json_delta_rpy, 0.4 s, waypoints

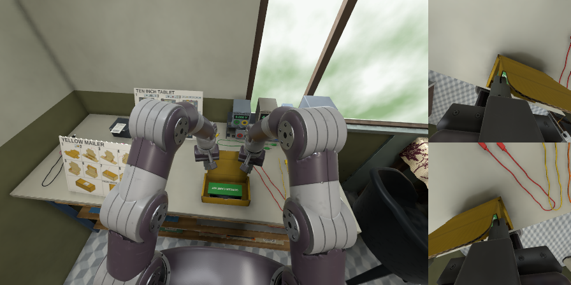R 473 -97 168, 5 -2 -100, -21 -98 1, 2. L 472 82 169, 5 1 -100, 20 -98 0, 2. Base. Camera 24 8 789, 69 7 -72, 10 -100 0

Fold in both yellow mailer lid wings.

{"right": {"position": {"x": -3.1, "y": -11.1, "z": 0.2}, "rotation": {"roll": 1.7, "pitch": 0.5, "yaw": 14.3}, "grip": 0.45}, "left": {"position": {"x": -3.0, "y": 10.6, "z": 1.3}, "rotation": {"roll": -1.1, "pitch": 0.3, "yaw": -14.5}, "grip": 0.45}, "base": {"forward": -0.2, "left": -0.1, "turn_left": 0.0}}
